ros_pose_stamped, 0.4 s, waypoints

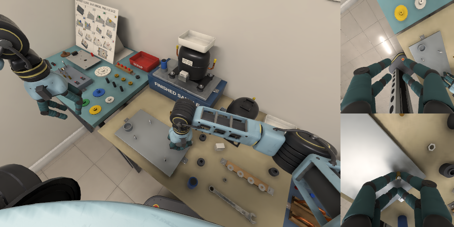R 370 35 831, 0 0 -100, 38 -92 0, 6, tips 19 -8 131, 19 14 131, -19 6 130, -19 -6 130. L 315 386 1037, 0 0 -100, 62 -79 0, 24, tips 19 20 131, 19 -20 131, -19 -20 131, -19 20 131. Base. Camera 124 18 1378, 58 13 -80, 22 -97 0
right_pose: {position: {x: 0.3695, y: 0.0351, z: 0.8311}, orientation: {x: 0.981, y: 0.195, z: 0.001, w: 0.001}}
right_gripper: {position: 0.0056}
right_thumb: {thumb_x: 0.0185, thumb_y: -0.0082, thumb_z: 0.1307}
right_index: {index_x: 0.0186, index_y: 0.0135, index_z: 0.1309}
right_middle: {middle_x: -0.0186, middle_y: 0.0059, middle_z: 0.1301}
right_ring: {ring_x: -0.0186, ring_y: -0.0059, ring_z: 0.1301}
left_pose: {position: {x: 0.3150, y: 0.3859, z: 1.0371}, orientation: {x: 0.945, y: 0.326, z: -0.001, w: 0.001}}
left_gripper: {position: 0.0235}
left_thumb: {thumb_x: 0.0186, thumb_y: 0.0201, thumb_z: 0.1309}
left_index: {index_x: 0.0186, index_y: -0.0196, index_z: 0.1307}
left_middle: {middle_x: -0.0186, middle_y: -0.0196, middle_z: 0.1307}
left_ring: {ring_x: -0.0186, ring_y: 0.0197, ring_z: 0.1312}
base: {forward: 0.0000, left: 0.0000, turn_left: 0.000}

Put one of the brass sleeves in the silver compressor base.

right_pose: {position: {x: 0.3694, y: 0.0353, z: 0.8320}, orientation: {x: 0.981, y: 0.196, z: 0.001, w: 0.001}}
right_gripper: {position: 0.0109}
right_thumb: {thumb_x: 0.0185, thumb_y: -0.0116, thumb_z: 0.1307}
right_index: {index_x: 0.0186, index_y: 0.0171, index_z: 0.1311}
right_middle: {middle_x: -0.0186, middle_y: 0.0095, middle_z: 0.1303}
right_ring: {ring_x: -0.0186, ring_y: -0.0092, ring_z: 0.1302}
left_pose: {position: {x: 0.3423, y: 0.3507, z: 1.0145}, orientation: {x: 0.970, y: 0.243, z: -0.002, w: 0.001}}
left_thumb: {thumb_x: 0.0186, thumb_y: 0.0197, thumb_z: 0.1313}
left_index: {index_x: 0.0186, index_y: -0.0199, index_z: 0.1308}
left_middle: {middle_x: -0.0186, middle_y: -0.0199, middle_z: 0.1308}
left_ring: {ring_x: -0.0186, ring_y: 0.0196, ring_z: 0.1308}
